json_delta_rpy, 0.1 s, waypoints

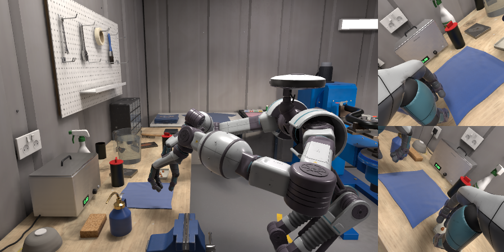R 722 31 982, 4 -1 -100, 92 40 3, 26, tips 22 35 154, 30 81 155, 6 82 154. L 735 310 979, 1 1 -100, -99 15 -1, 26, tips 22 -35 153, 30 -81 154, 6 -82 154. Base. Camera 594 1293 1472, 4 -97 -23, -100 -4 -1

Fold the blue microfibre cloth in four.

{"right": {"position": {"x": 8.3, "y": 35.5, "z": -21.6}, "rotation": {"roll": 0.2, "pitch": -0.1, "yaw": 0.4}, "thumb": {"thumb_x": -0.3, "thumb_y": -0.1, "thumb_z": -0.9}, "index": {"index_x": 0.0, "index_y": 0.1, "index_z": 0.2}, "middle": {"middle_x": 0.0, "middle_y": 0.2, "middle_z": 0.1}}, "left": {"position": {"x": -1.8, "y": 3.4, "z": -17.2}, "rotation": {"roll": -0.4, "pitch": 0.1, "yaw": -1.2}, "thumb": {"thumb_x": -0.5, "thumb_y": -0.1, "thumb_z": -0.1}, "index": {"index_x": 0.0, "index_y": -0.7, "index_z": 0.1}, "middle": {"middle_x": -0.5, "middle_y": 0.2, "middle_z": -0.1}}, "base": {"forward": -0.5, "left": -0.3, "turn_left": 0.0}}
